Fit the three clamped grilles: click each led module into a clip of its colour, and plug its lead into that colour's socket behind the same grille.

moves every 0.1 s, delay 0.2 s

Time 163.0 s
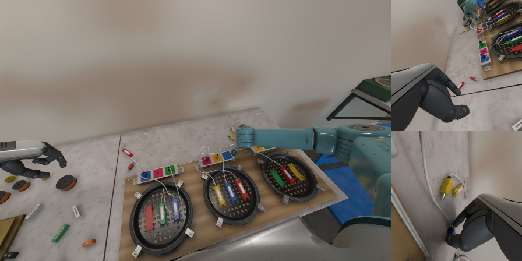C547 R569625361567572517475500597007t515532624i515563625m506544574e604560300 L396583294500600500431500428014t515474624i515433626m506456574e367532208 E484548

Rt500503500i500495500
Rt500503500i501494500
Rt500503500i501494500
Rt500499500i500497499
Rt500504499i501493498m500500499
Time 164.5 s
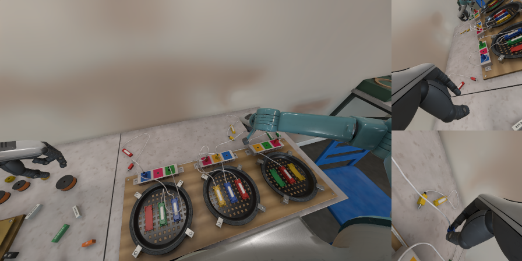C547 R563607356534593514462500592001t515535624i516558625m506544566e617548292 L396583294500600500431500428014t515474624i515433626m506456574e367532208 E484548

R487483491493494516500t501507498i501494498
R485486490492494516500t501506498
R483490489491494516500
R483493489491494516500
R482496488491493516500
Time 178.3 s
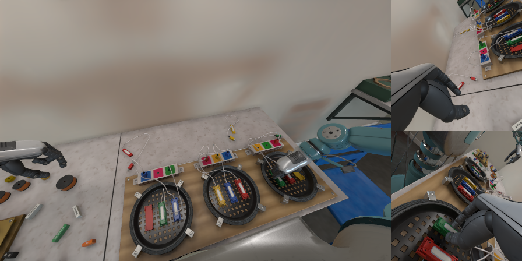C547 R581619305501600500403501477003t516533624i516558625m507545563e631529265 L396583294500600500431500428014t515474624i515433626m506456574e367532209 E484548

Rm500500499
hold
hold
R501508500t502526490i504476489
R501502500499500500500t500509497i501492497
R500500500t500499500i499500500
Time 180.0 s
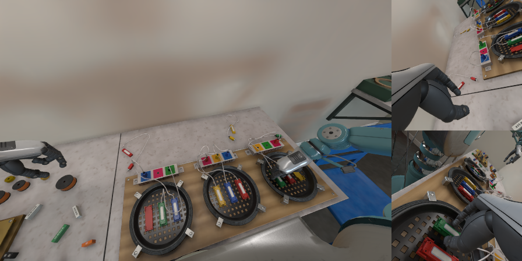C547 R581619304500600499403500477014t516526624i515567625m506544570e632529264 L396582294500600500431500428014t515474624i515433626m506456574e367532208 E484548

Rm500500502e502508495
Rm500500502
Rm500500502e501505496 Le501500500
hold
Re501506496 Le501500500
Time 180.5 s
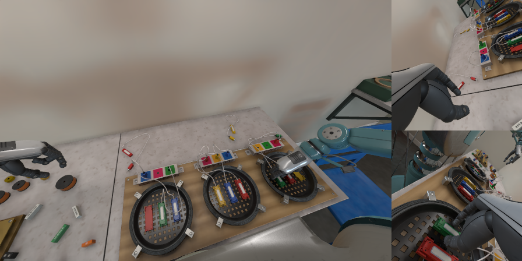C547 R581619304500600499403500477014t516527624i515567625m506544573e632532262 L396582294500600500431500428014t515474624i515433626m506456574e367532208 E484548

hold
hold
hold
hold
R501490503501502500500i500499500
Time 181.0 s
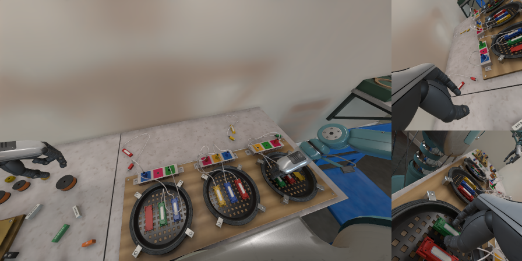C547 R581619304500600499403500477014t516527624i515567625m506544574e632534261 L396583294500600500431500428014t515474624i515433626m506456574e367533208 E484548

R503481506502505500500t500507499i501493499m500500499
R504478506504510501500t500502500i500498500m500500501
R503479507506514501500t500508498i501493498m500500499
R504479508507517501500t499498501i499502501m500500501
R505480510507517500500e501500473
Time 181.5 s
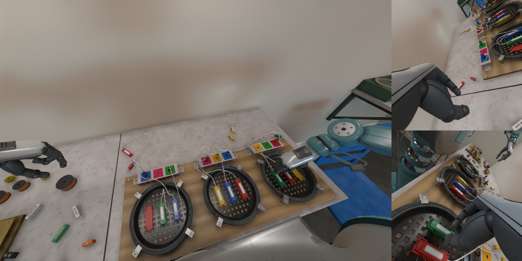C547 R582611307500600505400500491008t516531624i516563625m506544574e633532253 L396583294500600500431500428014t515474624i515433626m506456574e367533208 E484548

R505482511507517500500t500496501i499504501e500500476
R506483513507517500500
R507485514507517499500
R507488516507517498500
R507491518507517497500
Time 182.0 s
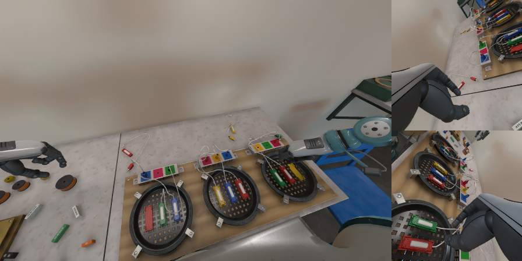C547 R586600315505598519403500526011t515528624i515565625m506544574e634531241 L396582294500600500431500428014t515474624i515433626m506456574e367533208 E484548

R507493519507517497500
R508495520506517497500
R508496520506517497500
R508498520506517497500
R507500520506517496500
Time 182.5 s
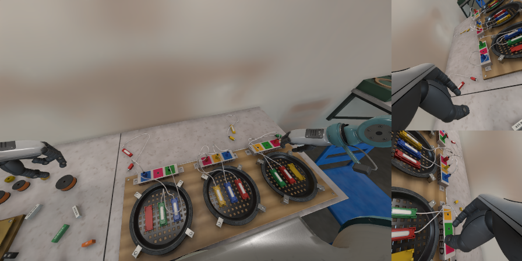C547 R590597325517595526415501552011t515528624i515565625m506544574e633527241 L396582294500600500431500428014t515474624i515433626m506456574e367533208 E484548

R507501521506517495500
R508500522505517495500
R508500522505517495500
R509500522505518494500
R508501522505518494500
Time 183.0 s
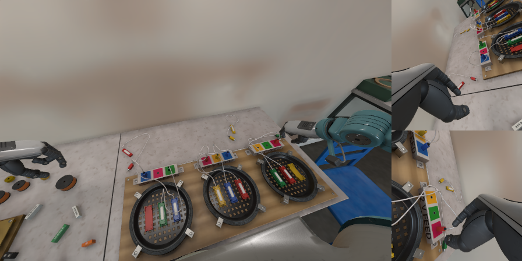C547 R595597336533590527435501576011t515528624i515565625m506544574e634531249 L396582294500600500431500428014t515474624i515433626m506456574e367532208 E484548

R508503522504517494500
R508505522504517494500
R507507521503517494500
R506510520503517493500
R507513519502517493500
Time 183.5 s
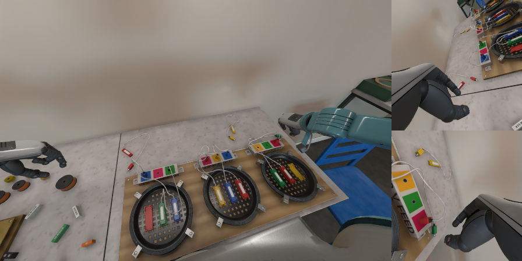C547 R600599348550584520463500593011t515528624i515565625m506544574e631534265 L396582294500600500431500428014t515474624i515433626m506456574e367533208 E484548

R506514518502517493500
R505516517502517493500
R504519515501517493500e478505540
R504520514500517493500
R504520513500517493500
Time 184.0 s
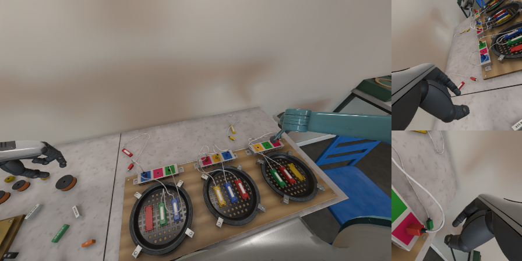C547 R604608357566575501498500600011t515528624i515565625m506544574e622538286 L396582294500600500431500428014t515474624i515433626m506456574e367533208 E484548

R503523510499516493500
R502522509499513494500
R501520507500509496500
R501512504500505498500
hold
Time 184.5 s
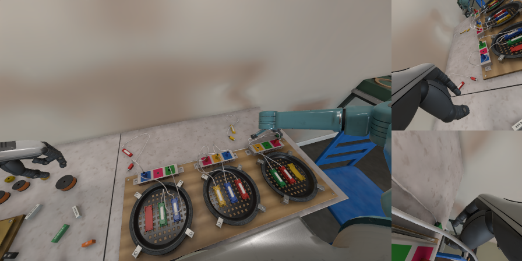C547 R605618361571568484521500598011t515528624i515565625m506544574e609544301 L396582294500600500431500428014t515474624i515433626m506456574e367533208 E484548

hold
hold
R502504501501496503500
R503509502501493505500
R503513501
R501514501
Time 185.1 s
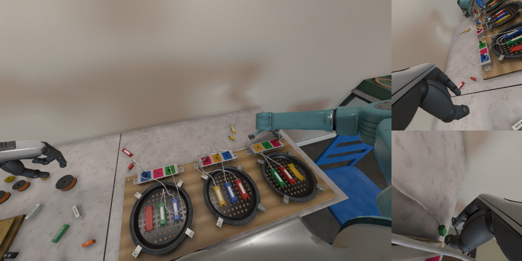C547 R606620362570570486519500598011t515528624i515565625m506544574e610544300 L396582294500600500431500428014t515474624i515433626m506456574e367533208 E484548

R499510500500500501500
Rt500503500i500497500
Rt500505500i500495500
R500500500
Rt501505500i501493500
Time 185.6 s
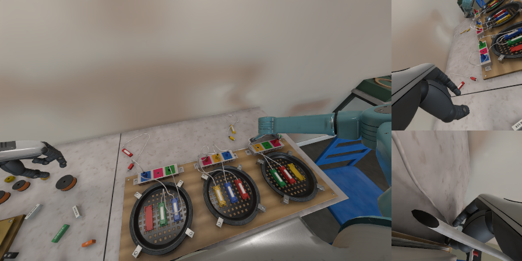C547 R606625362569572488517500599010t515529624i515565626m506544574e609546301 L396582294500600500431500428014t515474624i515433626m506456574e367533208 E484548

Rt500504500i501493500
Rt500504500i501493500
Rt500501500i501496499
R500501500500500500500t501505498i502492497m500500499
Rt501510496i502488495m500500497
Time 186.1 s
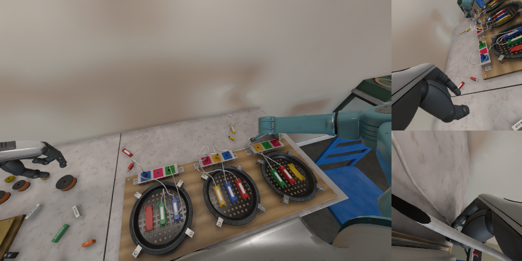C547 R606624362569572488517500599002t515534625i515559627m506544574e609546300 L396582294500600500431500428014t515474624i515433626m506456574e367533208 E484548

Rt501514495i502486494
Ri502487495m500500497
R499499499t501510497i502490497m500500497
R498491498500499502500t501511496i502488496m500500497
R497482498501497505500t501510497i501490497m500500497
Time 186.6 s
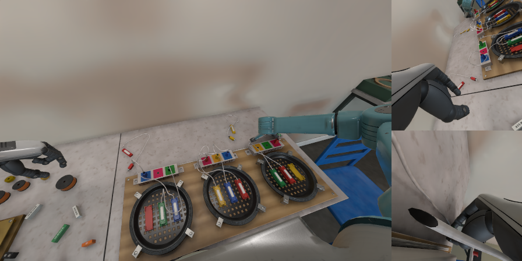C547 R606624362569572488517500599001t515535624i516558625m506544571e609546300 L396582294500600500431500428014t515474624i515433626m506456574e367533208 E484548

R497479497501495510500t501505499i501493498m500500497
R497479497501493514500m500500497
R498480497501492516500m500500497
R498481497501492516500t501507498i501494498
R498482496501492516500
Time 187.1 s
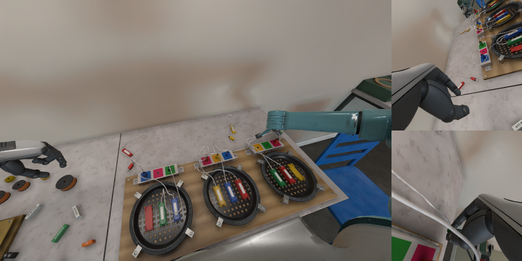C547 R604615361554584496506501600002t515534624i516558626m506544566e620539290 L396582294500600500431500428014t515474624i515433626m506456574e367533208 E484548

R497481497500492517500
R496482496499492517500
R495483496499492516500
R494484496499492516500
R493485496498492517500
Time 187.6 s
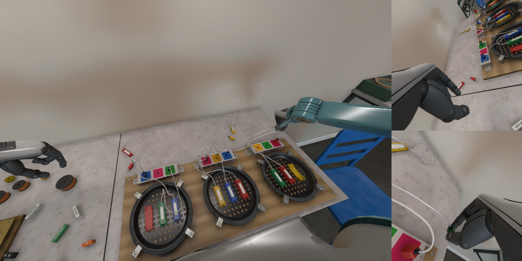C547 R601606359529596502493500600001t515535624i516558626m506544565e628535276 L396582294500600500431500428014t515474624i515433626m506456574e367533208 E484548

R492487495497492516500
R490490494497492516500
R488492494496492516500
R487495494496492516500
R486498493495492516500
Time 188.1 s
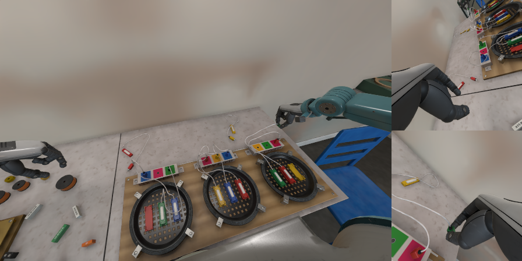C547 R594599356497600499476500597001t515535624i516558626m506544565e630534269 L396582294500600500431500428014t515474624i515433626m506456574e367533208 E484548

R486501493495492516500
R486503493494492516500
R486505494494492516500
R486508494493491515500
R488511494493491515500
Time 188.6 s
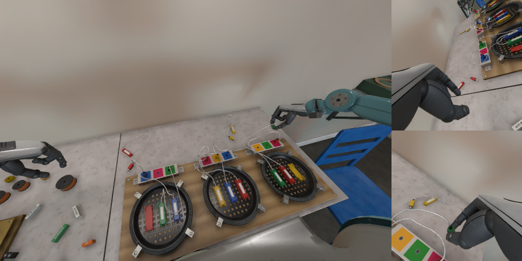C547 R586599352469594487462500592001t515535624i516558626m506544565e630534271 L396582294500600500431500428014t515474624i515433626m506456574e367533208 E484548

R492513495493492515500
R496515494492492515500
R499514491491492515500i501492497
R502510487492493514500t500508498i501491497m500500499e491505518
R504506483494494510500t501509497i502489496m500501498e496504506
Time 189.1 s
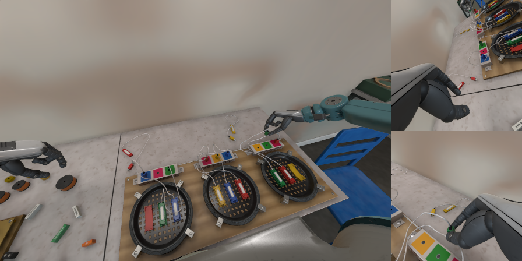C547 R582605349450581470449500586001t515535624i516558626m506544565e625538281 L396582294500600500431500428014t515474624i515433626m506456574e367533208 E484548

R505503483497496506500t501511497i502488496e501505497
R504503487t501509498i502490497e503503494
Rt501505499i501493498
R500500500499500500500
Rt500506498m500499501
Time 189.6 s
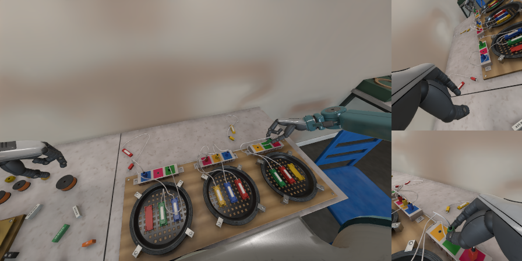C547 R583608341442571460443499582002t515535624i516557626m506545563e625540281 L396583294500600500431500428014t515474624i515433626m506456574e367533208 E484548

hold
hold
hold
R501502501498500501500t501507498i501492497
R502505502497500501500
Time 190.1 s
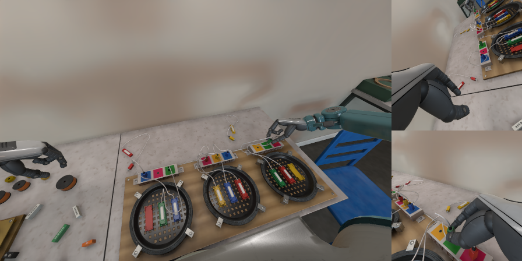C547 R583608341442571459442500582002t515534624i516558626m507544564e625540281 L396583294500600500431500428014t515474624i515433626m506456574e367533208 E484548

R502506501498500501500
R500506500m500501499
R500506500
R500506500
R500506500
